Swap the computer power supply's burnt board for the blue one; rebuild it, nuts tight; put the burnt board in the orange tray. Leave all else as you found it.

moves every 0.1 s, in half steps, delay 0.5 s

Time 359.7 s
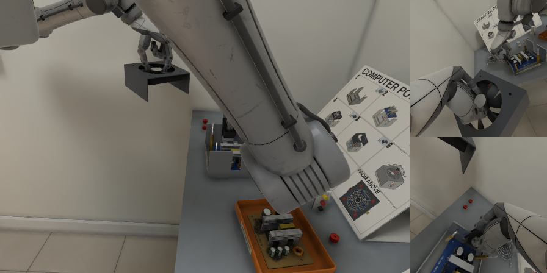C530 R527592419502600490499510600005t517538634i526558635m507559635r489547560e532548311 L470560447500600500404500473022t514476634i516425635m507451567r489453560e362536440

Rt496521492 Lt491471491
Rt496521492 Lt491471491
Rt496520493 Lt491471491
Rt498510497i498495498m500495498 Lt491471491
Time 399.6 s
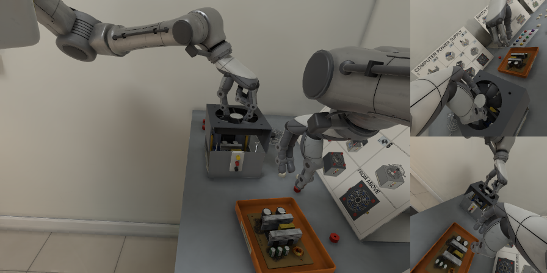C530 R548574340500600500479500598029t515528634i526573635m507573635r489544571e542499232 L528572399501600497407503536022t514476634i516425635m507451567r489453560e421537432

Lt491471491
Lt491471491
Lt491471491
Lt491471491
Lt491471491
Lt491471491
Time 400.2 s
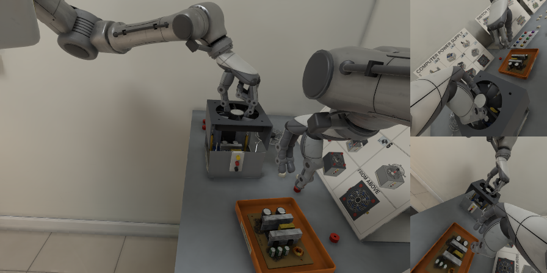C530 R548574339500600500479500598029t515528634i526573635m507573635r489544571e542499232 L528571399501600497407502536022t514476634i516425635m507451567r489453560e421537433

L498500498502502500500t491471491
L498504498504502498500t491471491
L498506500t491471491
L498504500t491471491
L498502500t491471491
L496502498t491471491
L496502498t491471491
L496502500t491471491
Lt491471491
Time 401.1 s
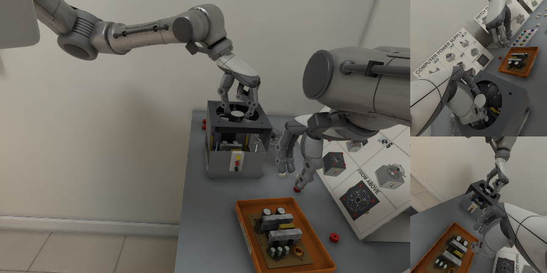C530 R548574339500600500479500598029t515528634i526573635m507573635r489544571e542499232 L529572399502600499407502537022t514476634i516425635m507451567r489453560e421537432

Lt491471491
Lt491471491
Lt491471491
Lt491471491
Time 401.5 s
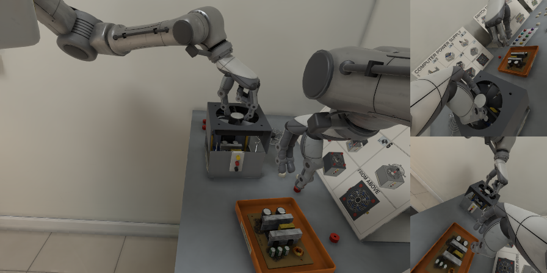C530 R548574339500600500479500598029t515528634i526573635m507573635r489544571e542499232 L529573399502600499407502537022t514476634i516425635m507451567r489453560e421538432

Lt491471491
Lt491471491
Lt491471491
Lt491471491
L498486500t491471491
L498476500t491471491
L496478498t491471491
Lt491471491
Lt491471491
L498496500t491471491
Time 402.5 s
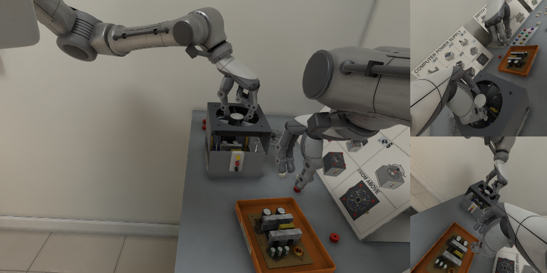C530 R548574339500600500479500598029t515528634i526573635m507573635r489544571e542499232 L529573399502600499407502537022t514476634i516425635m507451567r489453560e421538432

Lt491471491
Lt491471491
Lt491471491
Lt491471491
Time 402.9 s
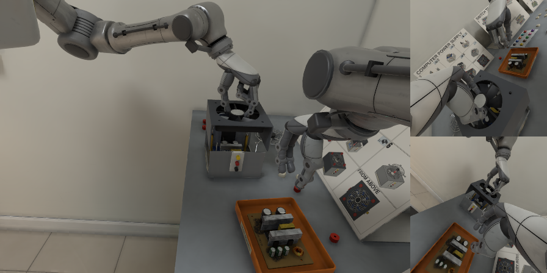C530 R548574340500600500479500598029t515528634i526573635m507573635r489544571e542499232 L529571399502600499407502537022t514476634i516425635m507451567r489453560e422537433

Lt491471491
Lt491471491
Lt491471491
L498500502500502500500t491471491
L500504502498502500500t491471491
L498504500t491471491
L496504498t491471491
L496502500t491471491
L498502500t491471491
L498502500t491471491
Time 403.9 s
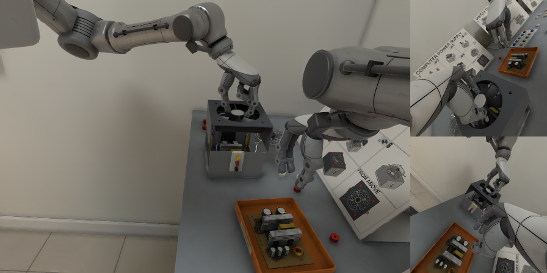C530 R547574339500600500479500598029t515528634i526573635m507573635r489544571e542499232 L529571399502600499407502538022t514476634i516425635m507451567r489453560e422537433

L496502498t491471491
L496500500t491471491
L498498500500500500500t491471491
Lt491471491
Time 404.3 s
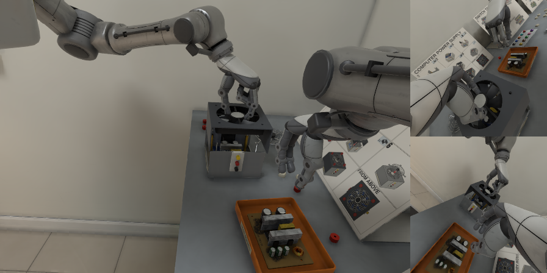C530 R547574340500600500479500598029t515528634i526573635m507573635r489544571e542499232 L529573399502600498407502538022t514476634i516425635m507451567r489453560e422537432

Lt491471491
Lt491471491
Lt491471491
Lt491471491
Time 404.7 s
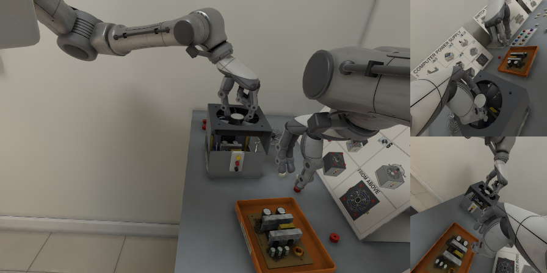C530 R548574339500600500479500598029t515528634i526573635m507573635r489544571e542499232 L529574399502600498407502538022t514476634i516425635m507451567r489453560e421537432

L496496500t491471491
L496498500t491471491
L496504500500502500500t491471491
L494512498502504500500t491471491
L494518498t491471491
L496518500t491471491
L498514500t491471491
L498508500t491471491
L496506500t491471491
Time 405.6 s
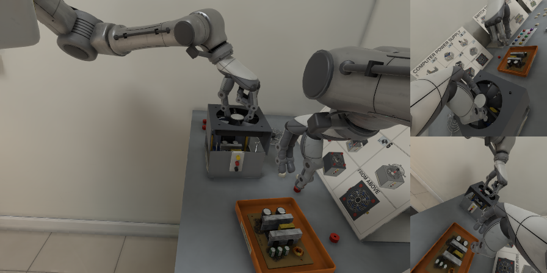C530 R548574339500600500479500598029t515528634i526573635m507573635r489544571e542499232 L529574399501600498408502538022t514476634i516425635m507451567r489453560e421537432

L496504500t491471491
L498502500t491471491
L498500500t491471491
L498504500t491471491
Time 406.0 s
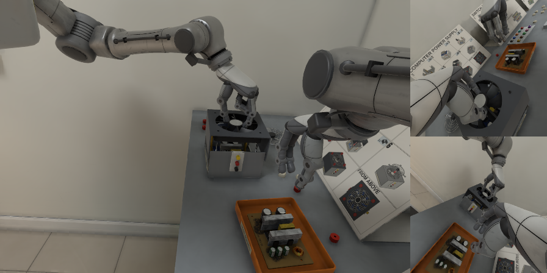C530 R548574339500600500479500598029t515528634i526573635m507573635r489544571e542499232 L529579399501600498408502539022t514476634i516425635m507451567r489453560e421539431

L498506500t491471491
Lt491471491
Lt491471491
Lt491471491
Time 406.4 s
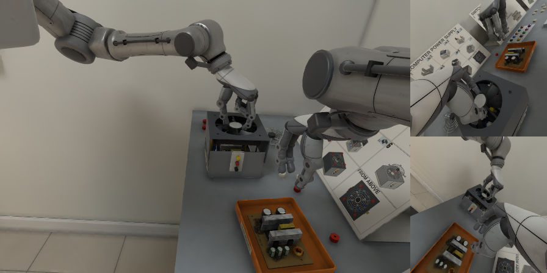C530 R547574339500600500479500598029t515528634i526573635m507573635r489544571e542499232 L529580399501600498408502539022t514476634i516425635m507451567r489453560e421539431

Lt491471491
Lt491471491
L496506500t491471491
Lt491471491
Lt491471491
L498502500t491471491
L498494500t491470491
L496484500t491470491
L496484500t491470491
L496488500t491470491
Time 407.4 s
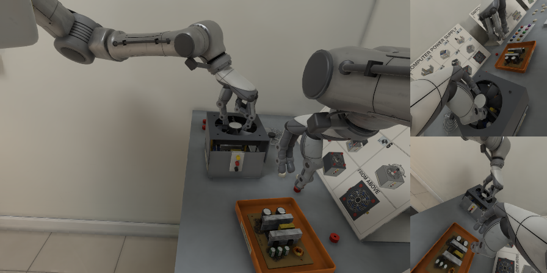C530 R547574339500600500479500598029t515528634i526573635m507573635r489544571e542499232 L529580399502600498408502539023t514477634i516426635m507451567r489453560e421539430

Lt491470491
Lt491470491
Lt491470491
Lt491470491
Lt491470491
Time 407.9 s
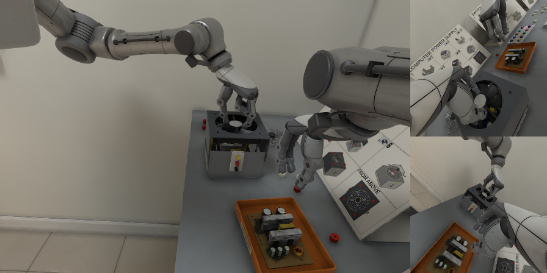C530 R548574340500600500479500598029t515528634i526573635m507573635r489544571e542499232 L529579399501600498408502539022t514477634i516426635m507451567r489453560e421539431

Lt491470491
Lt491470491
Lt491470491
Lt491470491
L500496498502500502500t491470491
L502496498504500504500t491470491
L502500498t491470491
L498504500t491470491
L496506500t491470491
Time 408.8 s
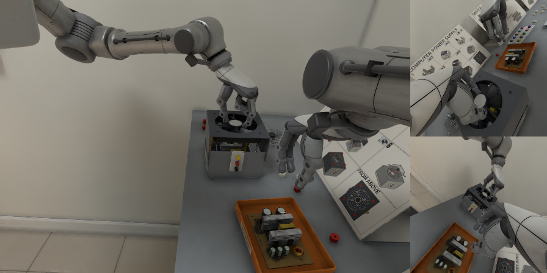C530 R548574340500600500479500598029t515528634i526573635m507573635r489544571e542499232 L529579399501600498408502539022t514477634i516426635m507451567r489453560e421539431

L496504500t491470491
L496502500t491470491
L496504500t491470491
L498506500t491470491
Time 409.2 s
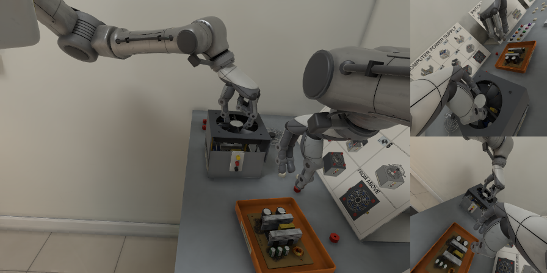C530 R548574339500600500479500598029t515528634i526573635m507573635r489544571e542499232 L529579399499600500408499539022t514477634i517426635m507451567r489453560e422538431

L498508500t491470491
Lt490470491
Lt490470491
Lt490470491
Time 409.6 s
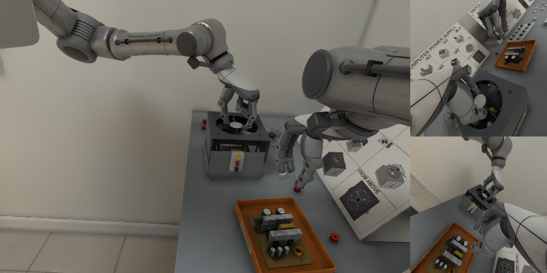C530 R547574339500600500479500598029t515528634i526573635m507573635r489544571e542499232 L529580399500600500408500540023t514477634i516426635m507451567r489453560e422538430

Lt490470491
Lt490470491
Lt490470491
Lt490470491
Lt490470491
L496506500t490470491i504525492
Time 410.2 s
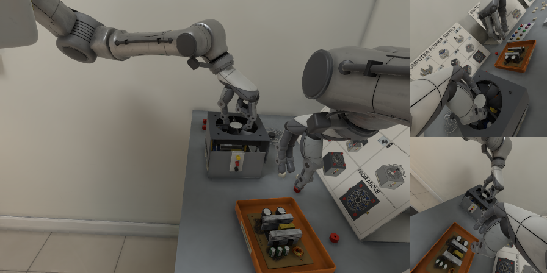C530 R547574339500600500479500598029t515528634i526573635m507573635r489544571e542499232 L529580399500600500408500540023t514478634i517426634m507451567r489453560e422539430

L496496500t490470491
L496486500t491470491
L498486500t491469490
Lt491470490
Lt491470490
Lt491470491
Lt491471491
Lt491471491i503527491
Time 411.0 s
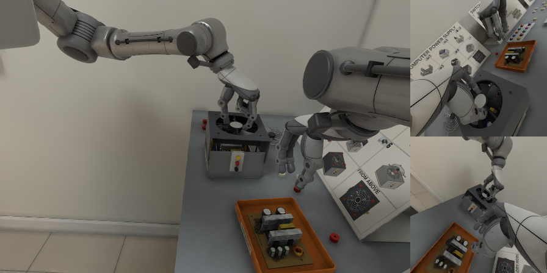C530 R548574340500600500479500598029t515528634i526573635m507573635r489544571e542499232 L529579399499600500408500539022t514477634i518426635m507451567r489453560e422538430

Lt491471491
Lt490471491
Lt491471491i501526491
Lt491471491
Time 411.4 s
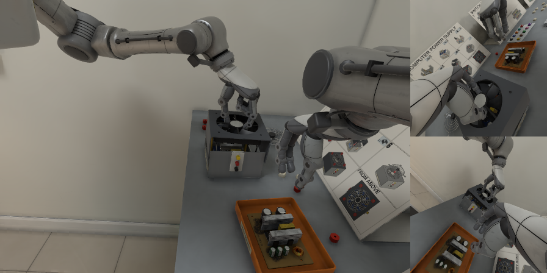C530 R547574339500600500479500598029t515528634i526573635m507573635r489544571e542499232 L529579399499600500408499539022t514476633i518425635m507451567r489453560e422538431

L496496500t491471491
L494498500498494498500t491471491
L494500500498490494500t491471491
L496502500498492496500t491471491
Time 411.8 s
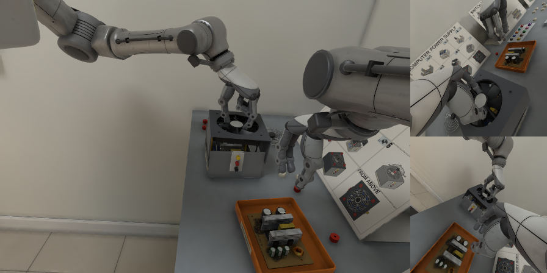C530 R548574340500600500479500598029t515528634i526573635m507573635r489544571e542499232 L529579399499600500408499539022t514476633i520425635m507451567r489453560e422538431

L498502500t491471491
L498502500t491471491
L498502500t491471491
L496504500t491471491
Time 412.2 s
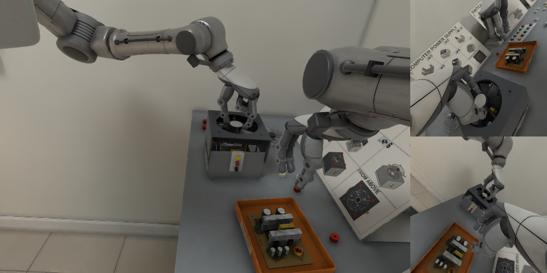C530 R548574340500600500479500598029t515528634i526573635m507573635r489544571e542499232 L529579399500600499407500537022t514476633i518425635m507451567r489453560e422539430

L496506500t491471491
Lt491471491
Lt492471491
Lt492471491
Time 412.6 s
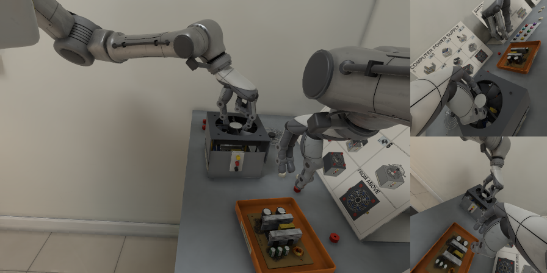C530 R548574339500600500479500598029t515528634i526573635m507573635r489544571e542499232 L529580399501600499406502535022t514476633i518425635m507451567r489453560e420540429

Lt492471491
Lt492471491
Lt492471491
Lt492471491
Lt492471491
Lt492471491
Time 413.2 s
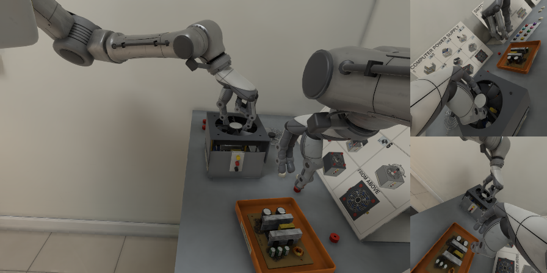C530 R547574339500600500479500598029t515528634i526573635m507573635r489544571e542499232 L529580399502600499406502535022t514476633i518425635m507451567r489453560e420540429

L498494500t492471491
L496484500t492471491
L498484500t492471491
Lt492471491
Lt492471491
Lt492471491
Lt492471491
Lt492471491
Lt492471491
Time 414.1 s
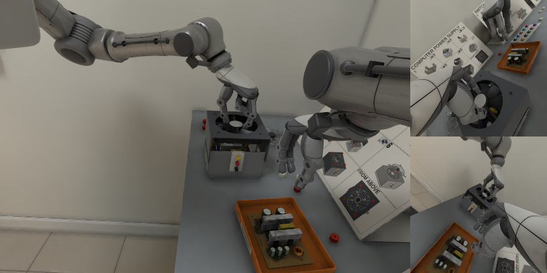C530 R548574340500600500479500598029t515528634i526573635m507573635r489544571e542499232 L529579399501600499406502535022t514476633i518425635m507451567r489453560e420540430

Lt492471492
Lt492471492
Lt492471491
L496496500t492471491
L496498502t493471491
L496502504498502500500t493471491
L498504504t493471491
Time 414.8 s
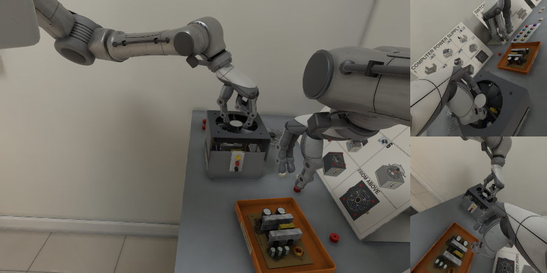C530 R548574340500600500479500598029t515528634i526573635m507573635r489544571e542499232 L529579399501600499406502535022t514476634i518425635m507451567r489453560e421540430

L498502502t493471491
L498502500t493471491
L496502500t493471491
L496502500t493471491
L498504500t493471491
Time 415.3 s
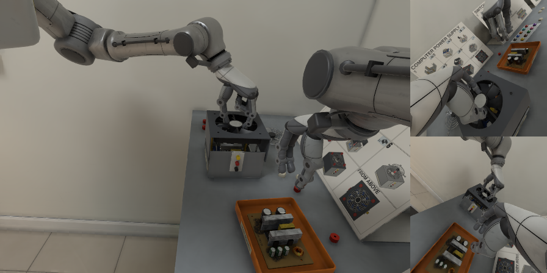C530 R548574339500600500479500598029t515528634i526573635m507573635r489544571e542499232 L529579399501600498407502536022t514476634i518425635m507451567r489453560e420540430

L498502498t493471491
Lt493471491
Lt493471491
L498498500t493471491
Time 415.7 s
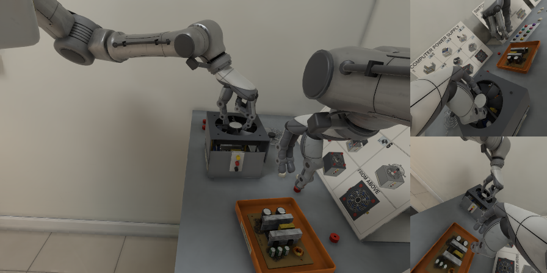C530 R547574339500600500479500598029t515528634i526573635m507573635r489544571e542499232 L529580399501600498407502536022t514476634i518425635m507451567r489453560e420540430

Lt493471491
Lt493471491
Lt493471492i503527491
Lt493471492
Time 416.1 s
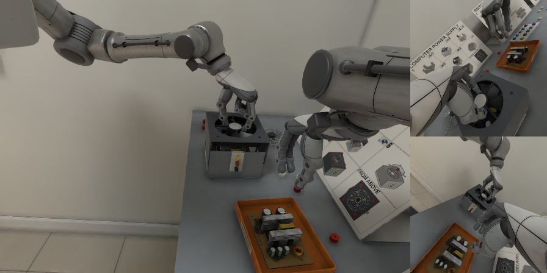C530 R547574339500600500479500598029t515528634i526573635m507573635r489544571e542499232 L529581399501600498407501536022t514476634i518425635m507451567r489453560e420540430

L498500500498500498500t493471491
L498504502494502498500t493471491
L498510502492504500500t493471491i502526491
L498514502t493471491
L498516500496502500500t493471491
L496512500t493471491
L498508500t493471491
L498504500t493471491
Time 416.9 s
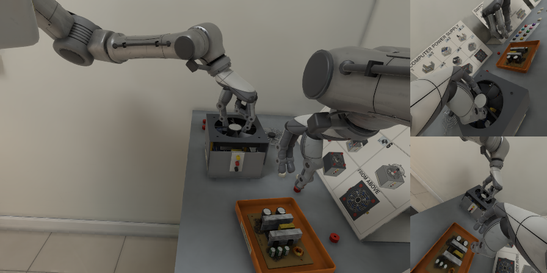C530 R547574339500600500479500598029t515528634i526573635m507573635r489544571e542499232 L529582400501600496407502536022t514476634i519425635m507451567r489453560e420540430

L498504500t493471491
L498506500t493471492
L498510500t493471491
L496510500t493471491
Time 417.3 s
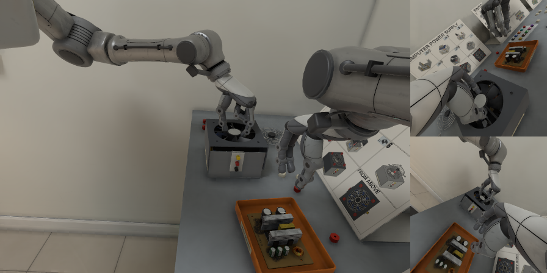C530 R548574339500600500479500598029t515528634i526573635m507573635r489544571e542499232 L529586400500600494407503537022t514476634i518425635m507451567r489453560e420541429

L496508500t493471491
L498504500t493471491
L498502500t493471491
Lt493471491
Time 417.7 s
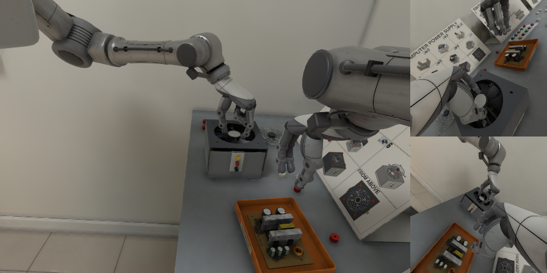C530 R547574339500600500479500598029t515528634i526573635m507573635r489544571e542499232 L529587400501600494407503537022t514477634i518425635m507451567r489453560e420541429

Lt493471491
Lt493471492i503527491
Lt493471492
Lt493471491
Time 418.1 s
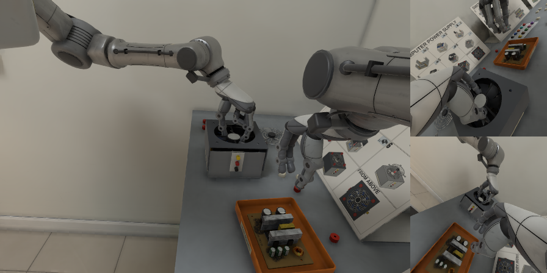C530 R548574339500600500479500598029t515528634i526573635m507573635r489544571e542499232 L529589400500600494407503537022t514476634i518425635m507451567r489453560e419542428

L498498500500502498500t493471491
Lt493471491
Lt493471491
L498500500500500500500t495478494i502520494
Lt498492499i501507499
Lt500501500i500499500
hold
Li500499500
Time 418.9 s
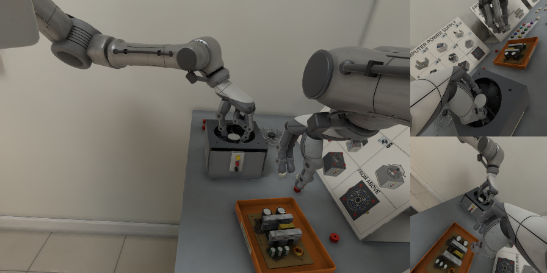C530 R547574339500600500479500598029t515528634i526573635m507573635r489544571e542499232 L529589400501600494407503537022t514476634i518425635m507451567r489453560e419542428

Lt500501500
Lt500502500i500497500
Lt499505500i499494500m500501504r500501503
Lt499505500i499494500m500502507r500503506
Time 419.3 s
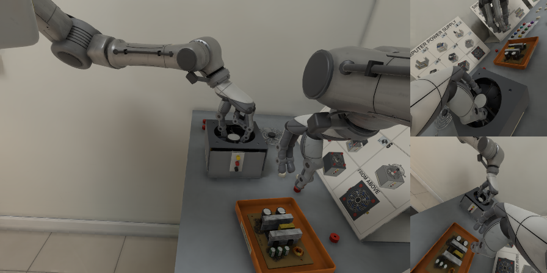C530 R547574339500600500479500598029t515528634i526573635m507573635r489544571e542499232 L529590400501600494407503537025t514478634i518424636m507451567r489453560e419542428

Lm500502508r500503507
L496496500i499498500m500501508r500502507
L496484500502500500500i498497500r500501505
L494468498506500500500t499503500i498497500m500499504
L494460498506500500500t500501500i499497500r500500502
L494460496506500500500t500499500i500499500
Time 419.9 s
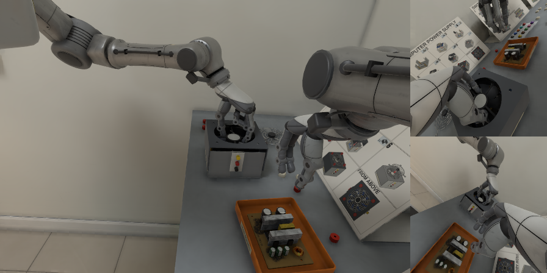C530 R548574339500600500479500598029t515528634i526573635m507573635r489544571e542499232 L529590400501600494407503537030t513481634i518419636m507452571r489454563e419542428

L496464498506500500500t500498500i500501500
L496472498
L496482498502500500500i500501500
L498492500
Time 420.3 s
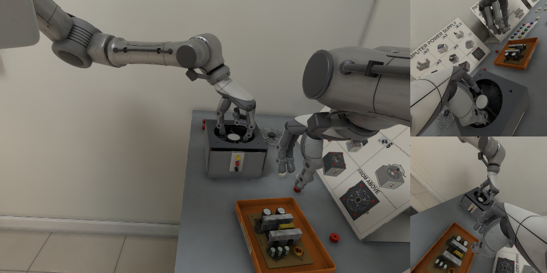C530 R548574340500600500479500598029t515528634i526573635m507573635r489544571e542499232 L529587400501600496407502537033t513484634i516416636m507453579r489457570e419541429

L498498500
hold
L500498498i500502500
L516498489t501496500i501505500
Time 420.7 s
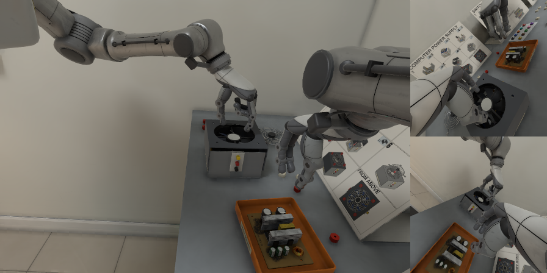C530 R547574339500600500479500598029t515528634i526573635m507573635r489544571e542499232 L528580399501600499407501537032t513483634i516416636m507453580r489457571e420539430

L539498476
L564498463i500506500
L580498453t501497500i500505500
L582498453t501497500i500505500
